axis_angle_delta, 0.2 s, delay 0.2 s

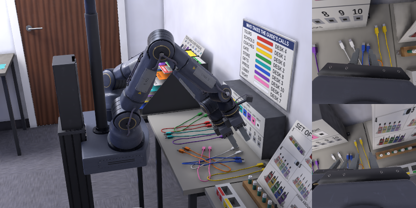R 530 -319 191, 49 -8 -87, -16 -99 0, 28. L 534 -206 93, 49 -9 -87, -19 -98 0, 28. Base. Camera -91 -1559 938, 18 90 -40, 98 -21 -3

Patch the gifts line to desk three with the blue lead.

right position: -6.1 -2.3 0.1; rotation: -0.14 0.90 -0.42 0.1
left position: -0.8 0.2 -3.0; rotation: 0.19 0.98 0.00 18.2; gripper: 2.5
base: 0.0 0.0 0.0
